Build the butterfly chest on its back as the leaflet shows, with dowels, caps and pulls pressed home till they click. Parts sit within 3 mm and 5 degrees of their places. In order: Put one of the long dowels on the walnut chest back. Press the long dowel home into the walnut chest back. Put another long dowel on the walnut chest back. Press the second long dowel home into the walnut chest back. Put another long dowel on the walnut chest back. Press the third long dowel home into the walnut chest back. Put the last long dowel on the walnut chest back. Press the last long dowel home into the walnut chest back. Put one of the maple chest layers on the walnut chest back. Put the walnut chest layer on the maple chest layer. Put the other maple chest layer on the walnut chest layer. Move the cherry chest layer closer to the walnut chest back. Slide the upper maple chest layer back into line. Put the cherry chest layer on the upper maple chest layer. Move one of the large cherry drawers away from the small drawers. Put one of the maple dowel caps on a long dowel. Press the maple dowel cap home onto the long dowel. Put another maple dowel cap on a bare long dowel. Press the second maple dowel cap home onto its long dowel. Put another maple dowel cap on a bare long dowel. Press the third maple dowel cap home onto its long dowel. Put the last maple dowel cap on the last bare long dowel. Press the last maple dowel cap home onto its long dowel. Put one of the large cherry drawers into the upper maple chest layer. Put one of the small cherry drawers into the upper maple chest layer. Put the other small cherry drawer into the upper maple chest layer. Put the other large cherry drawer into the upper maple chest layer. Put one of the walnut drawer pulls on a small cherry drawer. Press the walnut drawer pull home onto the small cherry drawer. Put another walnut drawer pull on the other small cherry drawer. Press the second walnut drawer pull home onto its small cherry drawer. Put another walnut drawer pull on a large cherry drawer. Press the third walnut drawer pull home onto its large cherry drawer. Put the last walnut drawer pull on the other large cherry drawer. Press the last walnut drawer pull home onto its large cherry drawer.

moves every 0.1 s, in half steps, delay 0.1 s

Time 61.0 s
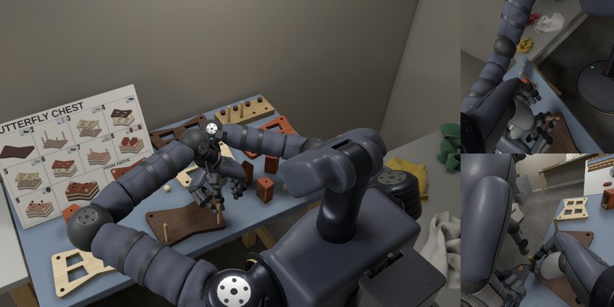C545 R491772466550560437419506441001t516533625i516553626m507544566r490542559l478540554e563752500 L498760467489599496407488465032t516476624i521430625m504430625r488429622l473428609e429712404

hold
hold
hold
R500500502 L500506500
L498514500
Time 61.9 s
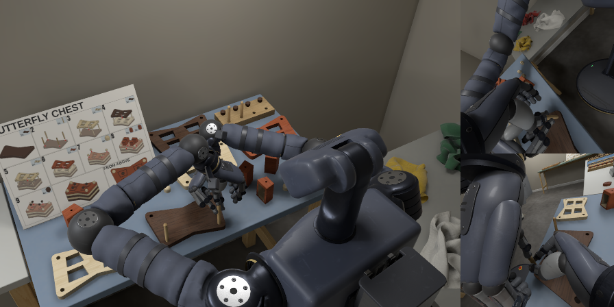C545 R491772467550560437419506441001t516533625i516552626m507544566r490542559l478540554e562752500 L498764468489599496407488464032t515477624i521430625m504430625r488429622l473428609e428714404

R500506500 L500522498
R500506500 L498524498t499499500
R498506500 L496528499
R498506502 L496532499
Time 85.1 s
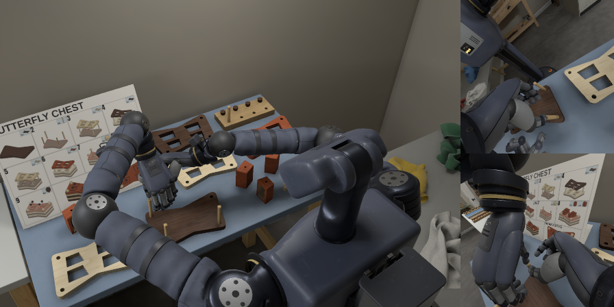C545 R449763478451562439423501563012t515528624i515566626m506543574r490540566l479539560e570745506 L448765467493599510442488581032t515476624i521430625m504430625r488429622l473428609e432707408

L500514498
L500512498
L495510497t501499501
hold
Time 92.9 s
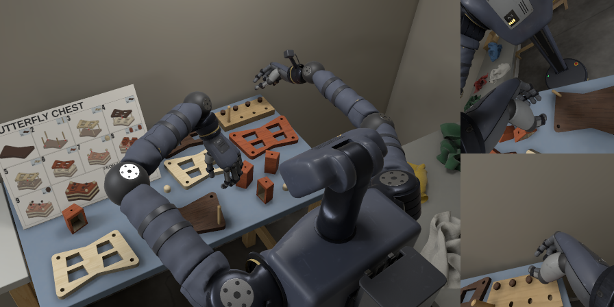C545 R524765601422562491489500599012t515528624i515566626m506543574r490540566l479539560e603737511 L492755479491599508423488563031t515476624i521430625m504430625r488429622l473428609e446699424

hold
hold
R500500500
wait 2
R490482489500496500500
R480468475500492500500e512482502 L502500498
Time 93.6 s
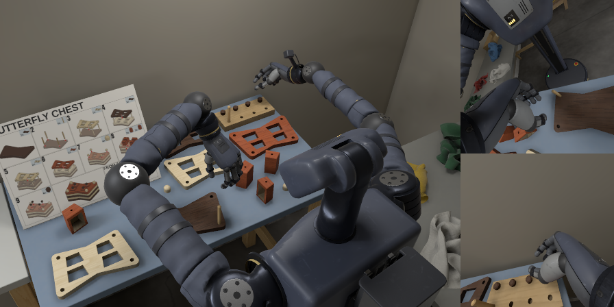C545 R524765601422562491489500599012t515528624i515566626m506543574r490540566l479539560e603737511 L492755479491599508423488563031t515476624i521430625m504430625r488429622l473428609e446699424

R464468453500488500500
R449478437500484500500
R441490427500482500500
R439498425500482500500
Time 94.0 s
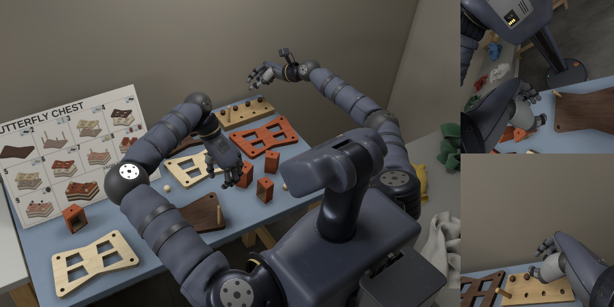C545 R515759590423562484479500598012t515528624i515566626m506543574r490540566l479539560e607735511 L492755478491599508423488563031t515476624i521430625m504430625r488429622l473428609e446699424

R442508429500482500500
R449514436500484500500
R464526453500488500500e496510499
R477532471500490500500e493514497
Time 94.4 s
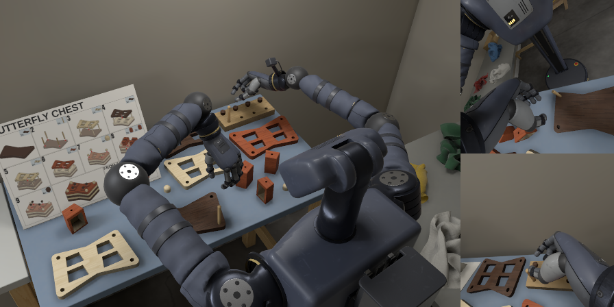C545 R503761575426562475468500595012t515528624i515566626m506543574r490540566l479539560e606738510 L492755478491599508423488563031t515476624i521430625m504430625r488429622l473428609e446699424

R490522487e494510499 L500498500
hold
hold
hold
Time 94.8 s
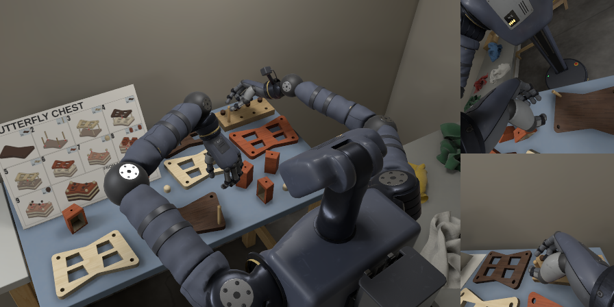C545 R501765573427562472465500594012t515528624i515566626m506543574r490540566l479539560e605739510 L492755478491599508423488563031t515476624i521430625m504430625r488429622l473428609e446699424

hold
hold
hold
R498512500
R496524501
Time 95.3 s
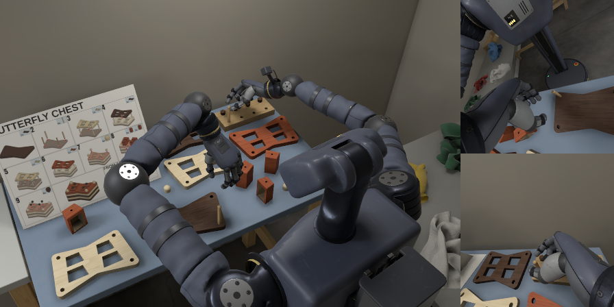C545 R501766573427562473465500594012t515528624i515566626m506543574r490540566l479539560e605739510 L492755478491599508423488563031t515476624i521430625m504430625r488429622l473428609e446699424

R498530498
R498528500
R500522500 L500500500
R500518498
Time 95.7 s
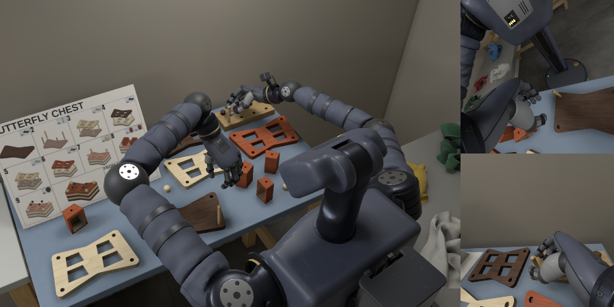C545 R501772573427562472465500594012t515528624i515566626m506543574r490540566l479539560e604742509 L492755478491599508423488563031t515476624i521430625m504430625r488429622l473428609e446699424

hold
hold
hold
R500500500
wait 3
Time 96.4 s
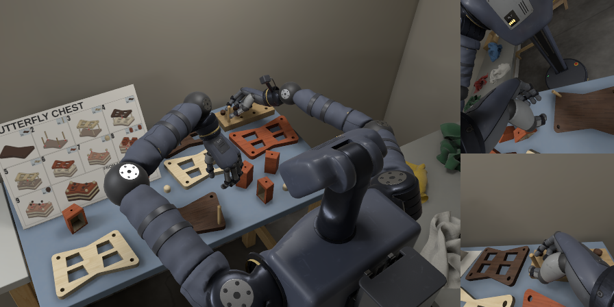C545 R501773573427562472465500594012t515528624i515566626m506543574r490540566l479539560e604743509 L492755478491599508423488563031t515476624i521430625m504430625r488429622l473428609e446699424

R500472500
R500448500
R499454496
R497480492
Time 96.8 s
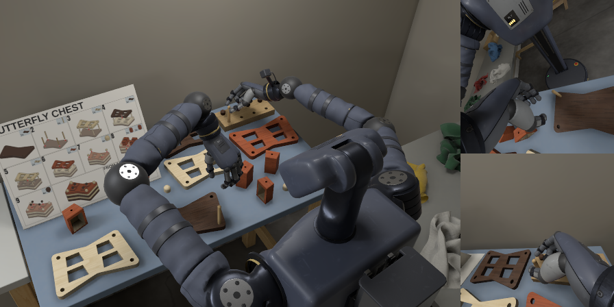C545 R501766572427562473465500594012t515528624i515566626m506543574r490540566l479539560e605740510 L492755478491599508423488563031t515476624i521430625m504430625r488429622l473428609e446699424

R497494496
hold
R500500500
hold
hold
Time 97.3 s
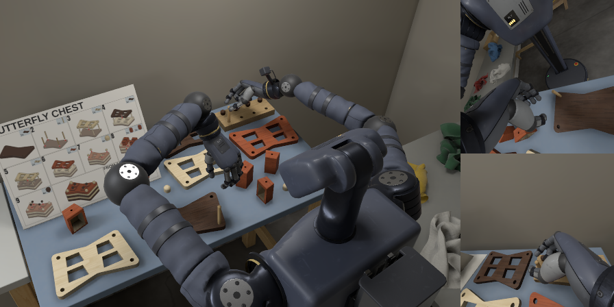C545 R500765572427562472465500594012t515528624i515566626m506543574r490540566l479539560e605739510 L492755478491599508423488563031t515476624i521430625m504430625r488429622l473428609e446699424

hold
hold
R502514502
R503526504
R503530504
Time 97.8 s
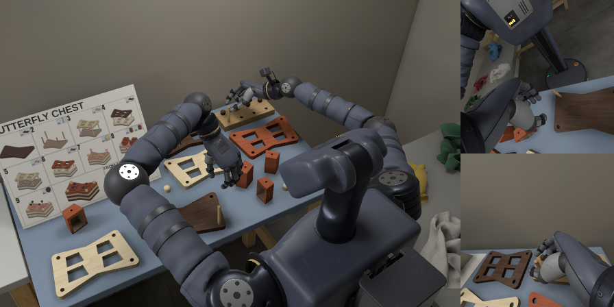C545 R501768572427563472465500594012t515528624i515566626m506543574r490540566l479539560e605741510 L492755478491599508423488563031t515476624i521430625m504430625r488429622l473428609e446699424

R500526502
R500522500
R500516498
R500510498e498498502
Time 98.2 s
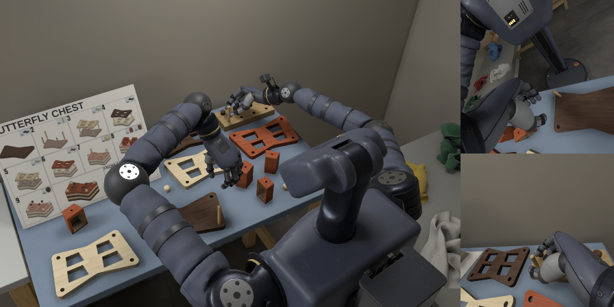C545 R501773573427562472465500594012t515528624i515566626m506543574r490540566l479539560e604743509 L492755478491599508423488563031t515476624i521430625m504430625r488429622l473428609e446699424

R500504500
hold
hold
hold
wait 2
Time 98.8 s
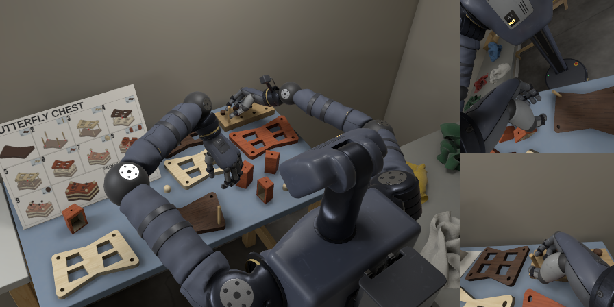C545 R501773573427562472465500594012t515528624i515566626m506543574r490540566l479539560e604742509 L492755478491599508423488563031t515476624i521430625m504430625r488429622l473428609e446699424

R500472498
R500448498500498500500
R499456496 L500500498
R497480494
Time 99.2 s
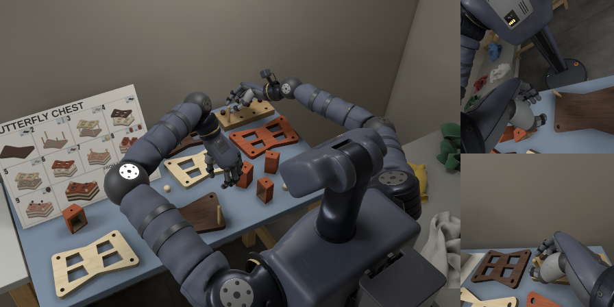C545 R501766572427562472464500593012t515528624i515566626m506543574r490540566l479539560e605739510 L492755478491599508423488563031t515476624i521430625m504430625r488429622l473428609e446699424

R497494496
hold
hold
hold
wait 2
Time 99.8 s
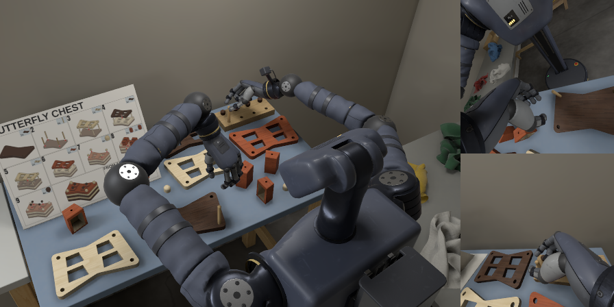C545 R500765572427562472464500593012t515528624i515566626m506543574r490540566l479539560e605739510 L492755478491599508423488563031t515476624i521430625m504430625r488429622l473428609e446699424

hold
R500518500
R500536500
R498540500
R498528500500502502500
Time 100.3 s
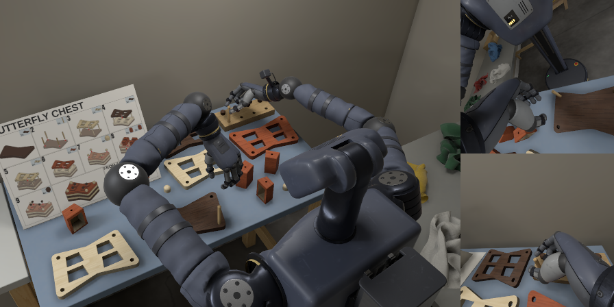C545 R500770572427562472464500593012t515528624i515566626m506543574r490540566l479539560e604742509 L492755478491599508423488563031t515476624i521430625m504430625r488429622l473428609e446699424

R500516500
R500504500500500500500
hold
hold
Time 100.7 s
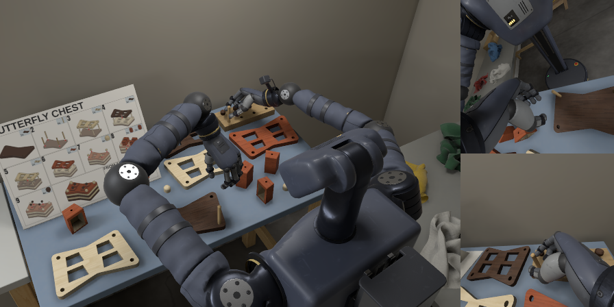C545 R500773572427562472464500593012t515528624i515566626m506543574r490540566l479539560e604743509 L492755478491599508423488563031t515476624i521430625m504430625r488429622l473428609e446699424

hold
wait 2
R502474500
R502450500
R502456500 L500498500500502500500
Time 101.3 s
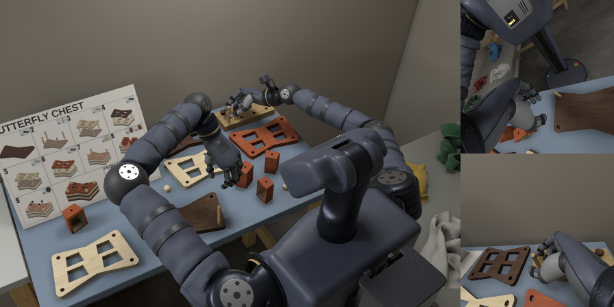C545 R500770572427562472464500593012t515528624i515566626m506543574r490540566l479539560e605741510 L492755478491599508423488563031t515476624i521430625m504430625r488429622l473428609e446699424

R499478496
R500492498 L500500500
hold
hold
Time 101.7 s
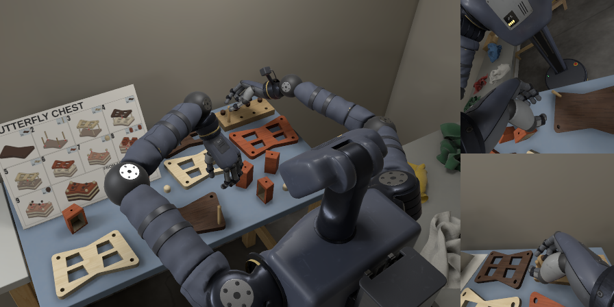C545 R500765572427562472464500593012t515528624i515566626m506543574r490540566l479539560e605740510 L492755478491599508423488563031t515476624i521430625m504430625r488429622l473428609e446699424

hold
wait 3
R500512500e500498500
R498524502
R500528502
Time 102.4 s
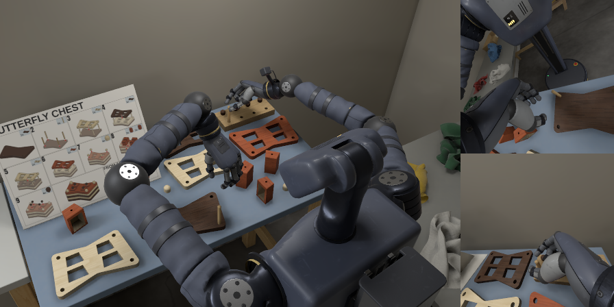C545 R500767572427562472464500593012t515528624i515566626m506543574r490540566l479539560e605740510 L492755478491599508423488563031t515476624i521430625m504430625r488429622l473428609e446699424

R500528500
R500524498
R500518498
R500508500
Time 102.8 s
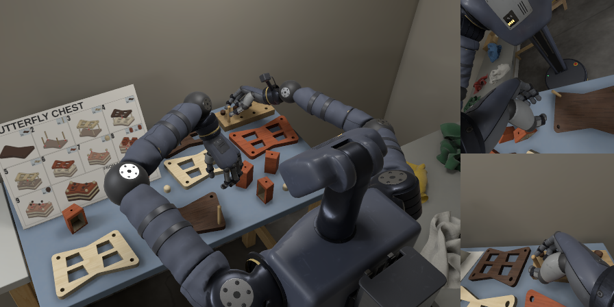C545 R500773572427562472464500593012t515528624i515566626m506543574r490540566l479539560e604742509 L492755478491599508423488563031t515476624i521430625m504430625r488429622l473428609e446699424

hold
hold
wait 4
R500474500
R500450500
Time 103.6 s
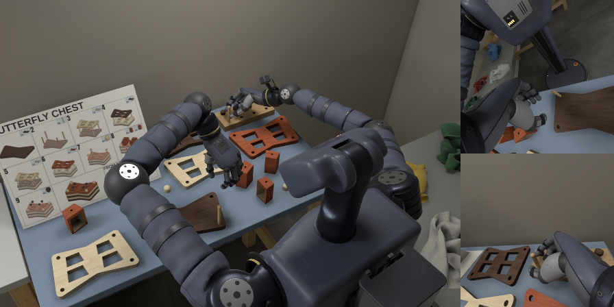C545 R500773572427562472464500593012t515528624i515566626m506543574r490540566l479539560e604742509 L492755478491599508423488563031t515476624i521430625m504430625r488429622l473428609e446699424

R500456498 L502500500500498500500
R499478496
hold
hold
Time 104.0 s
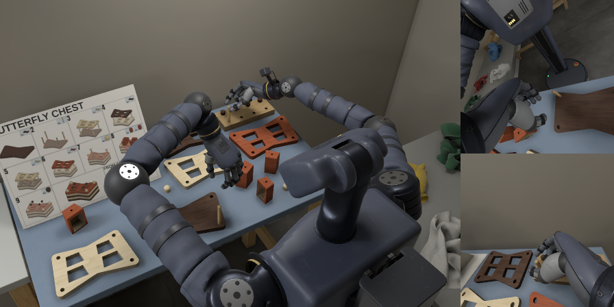C545 R500765572427562472464500593012t515528624i515566626m506543574r490540566l479539560e605739510 L492755478491599507423488563031t515476624i521430625m504430625r488429622l473428609e446699424

hold
hold
hold
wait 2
R502512502
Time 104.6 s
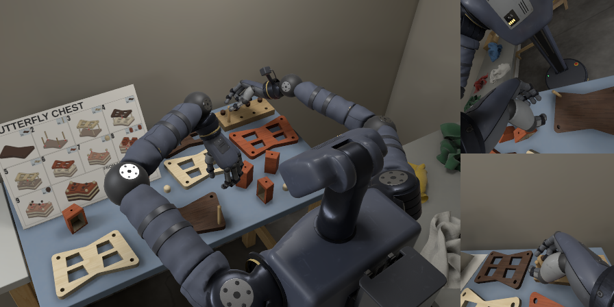C545 R500765572427562472464500593012t515528624i515566626m506543574r490540566l479539560e605739510 L492755478491599507423488563031t515476624i521430625m504430625r488429622l473428609e446699424

R503524504
R502530502
R500526500500502500500
R500524500
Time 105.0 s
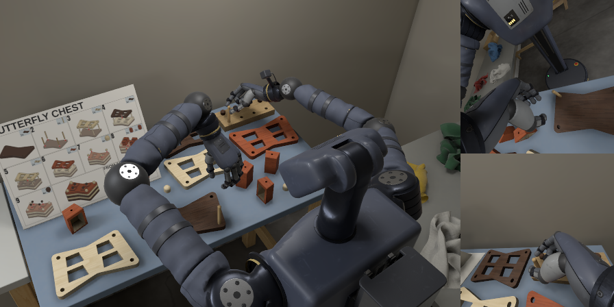C545 R501770572427562472464500593012t515528624i515566626m506543574r490540566l479539560e604742509 L492755479491599507423488563031t515476624i521430625m504430625r488429622l473428609e446699424

R500518500
R500510500
hold
hold
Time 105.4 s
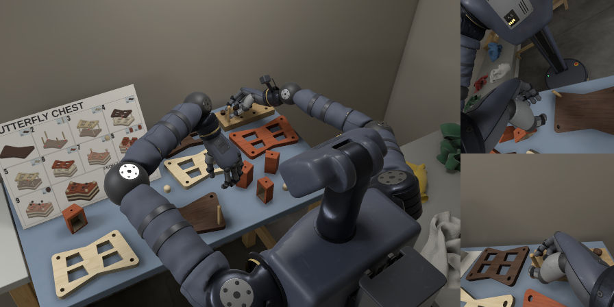C545 R501773573427562473465500594012t515528624i515566626m506543574r490540566l479539560e604743509 L492755479491599507423488563031t515476624i521430625m504430625r488429622l473428609e446699424

hold
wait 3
R500472500 L500500498
R500448500e508470509
R497454496502498500500
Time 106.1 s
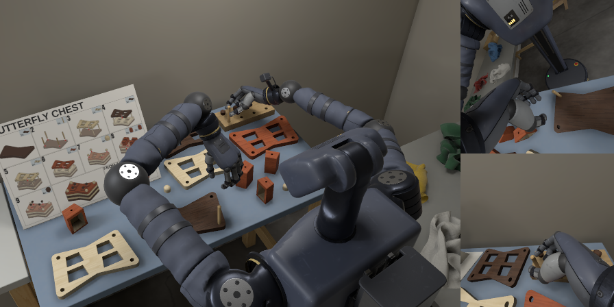C545 R501768573427562473465500594012t515528624i515566626m506543574r490540566l479539560e605740510 L492755478491599507423488563031t515476624i521430625m504430625r488429622l473428609e446699424

R497478492
R497492496
hold
hold
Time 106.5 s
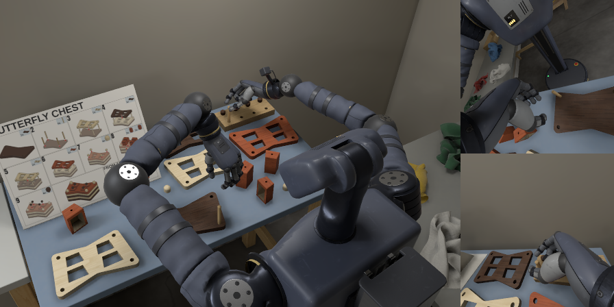C545 R500765572427563472464500593012t515528624i515566626m506543574r490540566l479539560e605738510 L492755478491599507423488563031t515476624i521430625m504430625r488429622l473428609e446699424

hold
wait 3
R502514502
R503526504
R503530504
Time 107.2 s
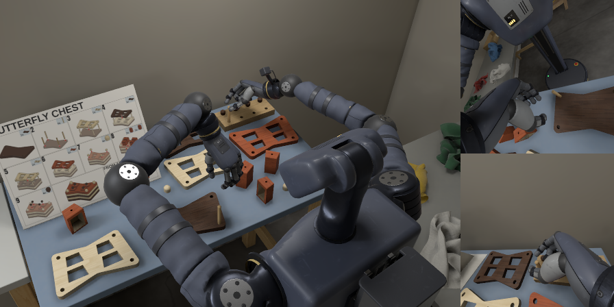C545 R500767572427563472464500593012t515528624i515566626m506543574r490540566l479539560e605740510 L492755478491599508423488563031t515476624i521430625m504430625r488429622l473428609e446699424

R500528502
R500524500
R500518498
R500508498
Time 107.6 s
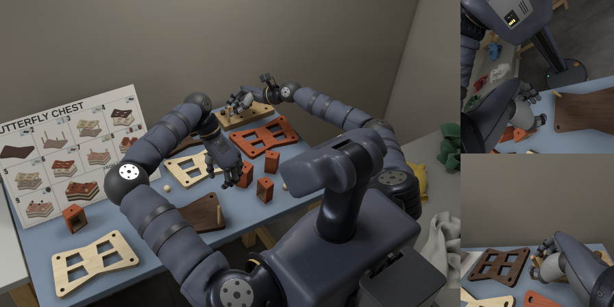C545 R501773573427563472464500593012t515528624i515566626m506543574r490540566l479539560e604742509 L492755478491599507423488563031t515476624i521430625m504430625r488429622l473428609e446699424

R500502500
hold
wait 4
Rt500505500i500494500
hold
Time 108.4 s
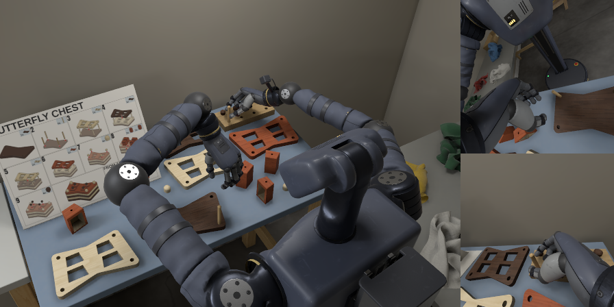C545 R501773573427563472464500593011t515529624i515565626m506543574r490540566l479539560e604743509 L492755478491599507423488563031t515476624i521430625m504430625r488429622l473428609e446699424

Ri501494500
Rt500504500i501494500
Rt500504500i501494500
Ri500494500
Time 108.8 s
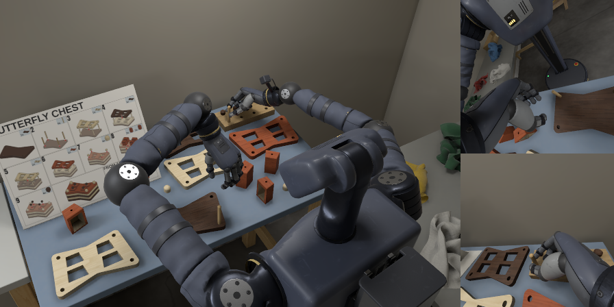C545 R501773573427563472464500593001t515534624i516558626m506543574r490540566l479539560e604743509 L492755478491599507423488563031t515476624i521430625m504430625r488429622l473428609e446699424

Rt499500500
Rt500504499i501494498m500500499r500500499l500500499
Rt500506498i501494497m500500497r500500497l500500497
Rt501509498i501493498l501500497
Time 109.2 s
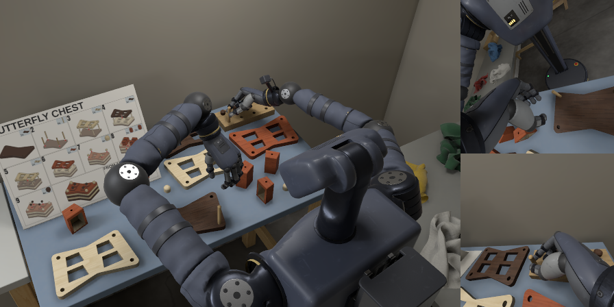C545 R501773573427563472464500593000t515534625i516555626m506544573r490540565l479539558e604743509 L492755478491599507423488563031t515476624i521430625m504430625r488429622l473428609e446699424

Rm500500497r500500497
Rm501500497r500500497l501501498
Ri501492497m501500497
hold
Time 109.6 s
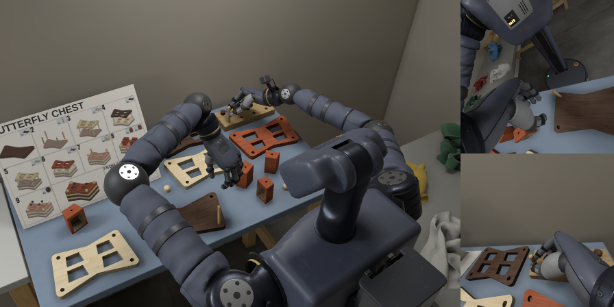C545 R501773573427563472464500593000t515535625i516555626m507544569r490540561l479540555e604743509 L492755478491599507423488563031t515476624i521430625m504430625r488429622l473428609e446699424

Rm500501498r500501498l500501498
R500494498
R500480498
R500464500
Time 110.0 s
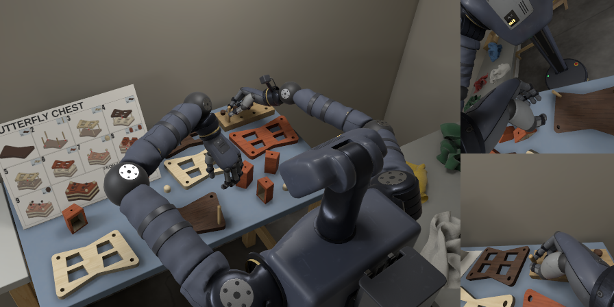C545 R501772572427562472464500593000t515535625i516555626m507545567r490541559l479541553e604742509 L492755478491599507423488563031t515476624i521430625m504430625r488429622l473428609e446699424

R500452498500498500500
R497452482500494500500
R493460459498486500500
R489474431498480500500
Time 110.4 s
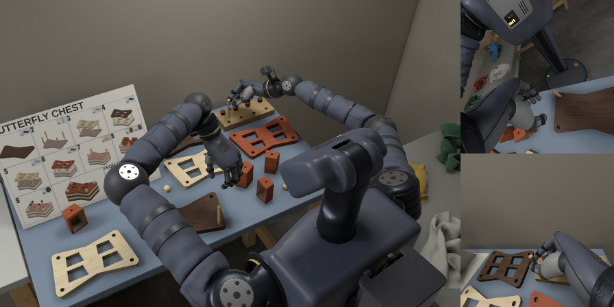C545 R500762568428562469460500592000t515535625i516555626m507545567r490541559l479541553e606738510 L492755478491599507423488563031t515476624i521430625m504430625r488429622l473428609e446699424

R483484408498474500500e526494496
R481492396498470500500
R480496394498470500500
R480502392498470498500
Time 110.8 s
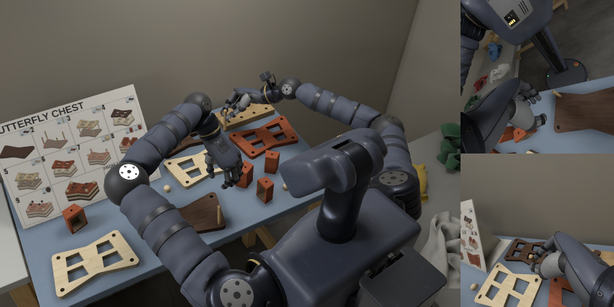C545 R496760547436562454442501582000t515535625i516555626m507545567r490541559l479541553e611738509 L492755478491599507423488563031t515476624i521430625m504430625r488429622l473428609e446699424

R480502392500470498500
R478502392500470500500
R478504390498470500500
R478504390498470500500e490508500
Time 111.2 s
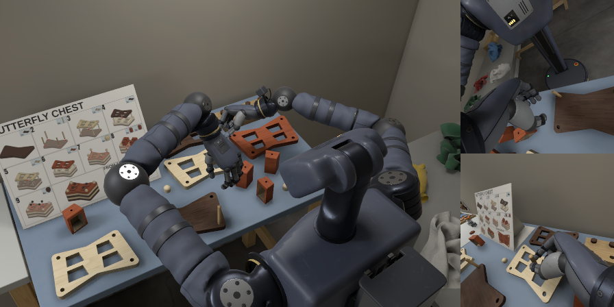C545 R492761523448562441426502567000t515535625i516555626m507545567r490541559l479541553e611741509 L492755478491599507423488563031t515476624i521430625m504430625r488429622l473428609e446699424

R480506392498470500500e484504503
R481510396498470498500
R479514400498472498500
R482522416498476500500
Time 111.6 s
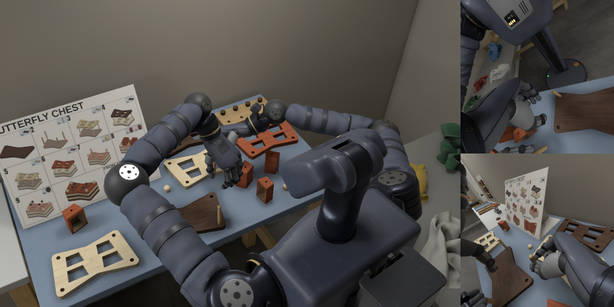C545 R488763500462562431413503550000t515535625i516555626m507545567r490541559l479541553e606743509 L492755478491599507423488563031t515476624i521430625m504430625r488429622l473428609e446699424

R488532441500482500500
R494528466500488500500
R498514488
R500504498
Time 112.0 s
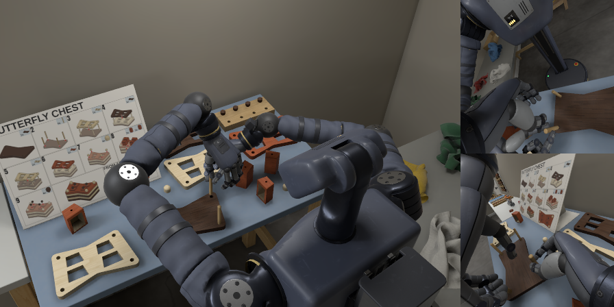C545 R487768491469561427409503541000t515535625i516555626m507545567r490541559l479541553e603746508 L492755478491599507423488563031t515476624i521430625m504430625r488429622l473428609e446699424

hold
hold
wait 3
R500502502500500498500 L498502511
R500508502502500498500 L496506523
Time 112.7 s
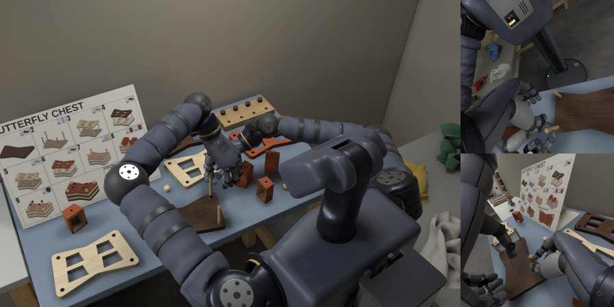C545 R487768491469561427409503541000t515535625i516555626m507545567r490541559l479541553e603746508 L492755479491599508423488563031t515476624i521430625m504430625r488429622l473428609e446700424

R500512502 L495510531
R500514502 L495514531
R500512500 L498518523
R500508498 L498520512e510506511
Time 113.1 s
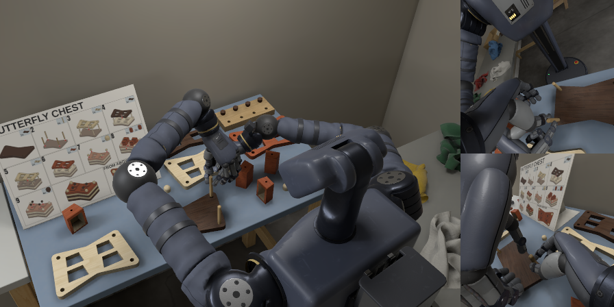C545 R487771492470562428409504541000t515535625i516555626m507545567r490541559l479541553e603747508 L491758485491599507423489563031t515476624i521430625m504430625r488429622l473428609e450703428

R500504498 L499514504
hold
hold
hold
hold
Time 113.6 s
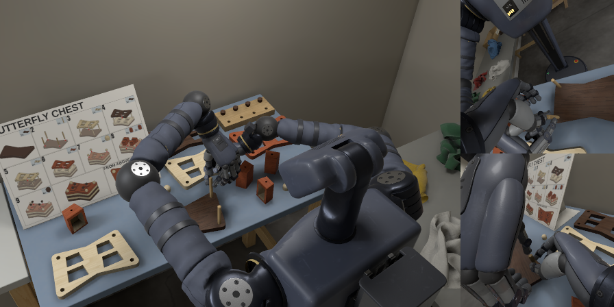C545 R487771491470562428409503541000t515535625i516555626m507545567r490541559l479541553e603747508 L491760486491599507423488563031t515476624i521430625m504430625r488429622l473428609e450703429

R500500502 L500508498
R502500502 L500516498500502502500
R502502502 L500520500
L500520500500500500500
R500504500 L500520498
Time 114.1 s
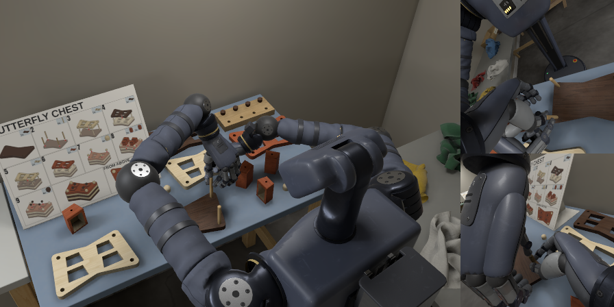C545 R487772492470562428409503541000t515535625i516555626m507545567r490541559l479541553e603747508 L491763486490599508423487563031t515476624i521430625m504430625r488429622l473428609e450705429

R500506500 L500520498
R498506500 L498526498
R498506502 L498530498
R498506502 L498534498t501500501
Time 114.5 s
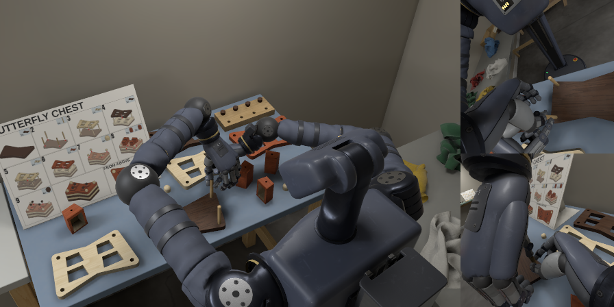C545 R487773491470562428409503541000t515535625i516555626m507545567r490541559l479541553e603748507 L491765485490599509423486563032t514477624i521430625m504430625r488429622l473428609e450706429

Ri501494498 L496538499
hold
hold
hold
